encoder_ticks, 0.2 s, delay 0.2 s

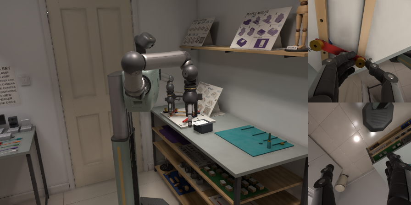R joints 163 60 -142 130 -84 32 55, 378 -347 374, 0 -1 -100, 0 100 -1, 126, tips 0 -75 145, 23 74 147, 0 74 147, -23 74 147. L joints 89 121 -113 90 -66 1 149, 121 707 73, 0 0 -100, -1 -100 0, 23, tips 0 22 145, 23 -19 147, 0 -18 147, -23 -18 147. Torso joints 793. Base. Camera 457 -1538 800, -21 94 -27, 98 20 -5
3899,2734,431,3522,1091,2417,2678,126,0,-75,145,23,74,147,0,74,147,-23,74,147,3058,3424,760,3077,1303,2055,3740,23,0,22,145,23,-19,147,0,-18,147,-23,-18,147,793,0,0,2048

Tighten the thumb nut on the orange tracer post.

3898,2733,431,3522,1091,2417,2679,126,0,-75,145,23,74,147,0,74,147,-23,74,147,3012,3415,769,3082,1335,2078,3558,5,0,10,141,23,-14,145,0,-12,145,-23,-14,145,793,0,0,2048
